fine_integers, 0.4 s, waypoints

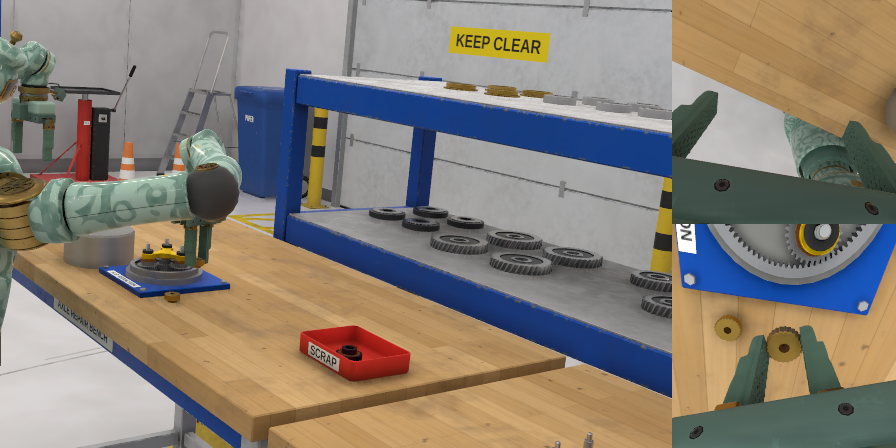R 491 -264 76, 0 0 -100, 99 14 0, 28. L 510 337 198, 0 1 -100, 0 -100 -1, 110. Base. Camera -782 -1636 537, 76 62 -19, 64 -76 9
49093,-26350,7581,20583,23734,-61,2847,51040,33738,19796,-31354,-7,55,11000,0,0,0

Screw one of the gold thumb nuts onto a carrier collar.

51549,-19927,10757,7529,30512,4,49,51066,33794,19828,-31420,-20,5,11000,15,24,5
